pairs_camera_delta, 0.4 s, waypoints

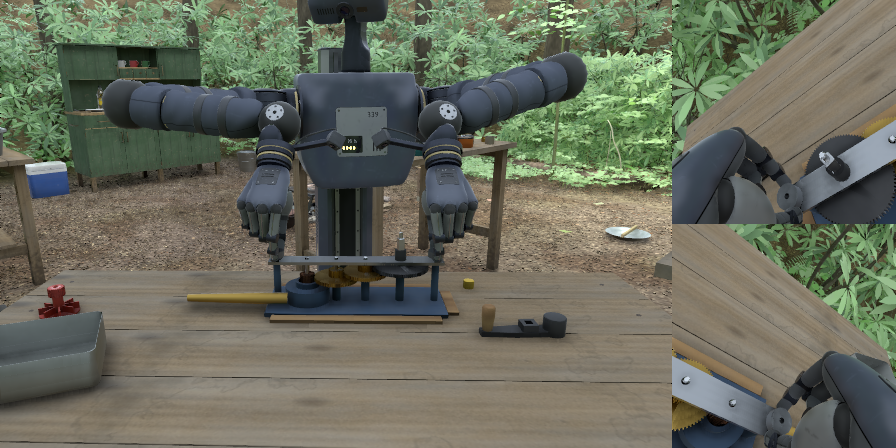R -97 42 826, 1 96 28, -16 28 -95, 9, tips 15 30 124, 15 64 125, 7 45 63, -10 43 56, -22 42 51. L 162 43 816, 0 96 28, 1 -28 96, 9, tips 14 -30 124, 15 -64 125, 7 -45 63, -10 -42 56, -22 -42 51. Base. Camera 360, -1 -96 -27

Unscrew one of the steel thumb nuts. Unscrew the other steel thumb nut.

R: position x=+0 y=+0 z=+1 rotation rx=-0.4 ry=-42.9 rz=-12.3 grip=-9 thumb thumb_x=+1 thumb_y=+16 thumb_z=-5 index index_x=+3 index_y=-17 index_z=-6 middle middle_x=+0 middle_y=+0 middle_z=+0 ring ring_x=+0 ring_y=+1 ring_z=+0 little little_x=+1 little_y=-1 little_z=+1 | L: position x=+0 y=-1 z=-1 rotation rx=-0.4 ry=-42.8 rz=-13.1 grip=-9 thumb thumb_x=+2 thumb_y=-16 thumb_z=-5 index index_x=+3 index_y=+15 index_z=-5 middle middle_x=+0 middle_y=+0 middle_z=+0 ring ring_x=-1 ring_y=+0 ring_z=+0 little little_x=+1 little_y=+1 little_z=+1 | base forward=+0 left=+0 turn_left=+0.0
